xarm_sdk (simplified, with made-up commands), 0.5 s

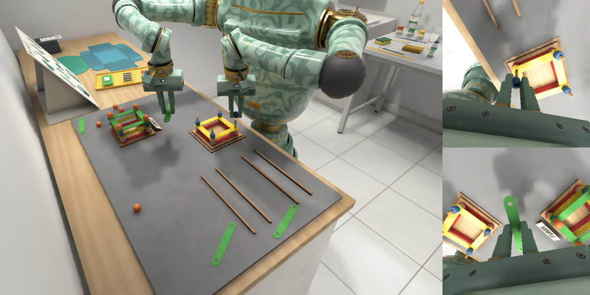R 473 -122 127, 0 0 -100, 61 -79 0, 17. L 341 43 104, 0 0 -100, 57 -82 0, 15. Base. Camera 941 446 550, -61 -48 -63, -60 80 -2
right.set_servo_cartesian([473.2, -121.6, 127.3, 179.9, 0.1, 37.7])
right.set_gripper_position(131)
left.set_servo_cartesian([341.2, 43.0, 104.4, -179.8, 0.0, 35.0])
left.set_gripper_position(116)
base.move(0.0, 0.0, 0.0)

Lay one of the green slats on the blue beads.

right.set_servo_cartesian([473.3, -121.9, 127.2, 180.0, 0.1, 37.7])
right.set_gripper_position(74)
left.set_servo_cartesian([342.5, 42.8, 62.8, -180.0, 0.0, 35.0])
left.set_gripper_position(70)
base.move(0.0, 0.1, 0.0)
